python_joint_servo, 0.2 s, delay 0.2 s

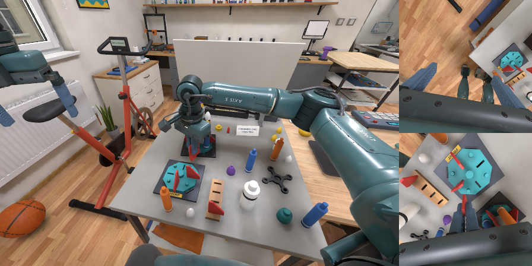R joints 87 32 -84 96 -91 96 -57, 469 -116 138, -1 0 -100, 86 52 -1, 4. L joints 120 40 -97 84 -68 104 -134, 487 218 324, 0 0 -100, 0 -100 0, 110. Torso joints 336. Base. Camera 112 -26 496, 75 -24 -62, -30 -95 0
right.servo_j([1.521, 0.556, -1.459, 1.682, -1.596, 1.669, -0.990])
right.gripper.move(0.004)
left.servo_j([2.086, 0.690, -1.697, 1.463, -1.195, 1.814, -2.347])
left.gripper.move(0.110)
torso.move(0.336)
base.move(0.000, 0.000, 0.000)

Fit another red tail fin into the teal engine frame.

right.servo_j([1.469, 0.443, -1.523, 1.520, -1.657, 1.567, -1.495])
right.gripper.move(0.000)
left.servo_j([2.088, 0.689, -1.697, 1.460, -1.194, 1.817, -2.347])
torso.move(0.334)
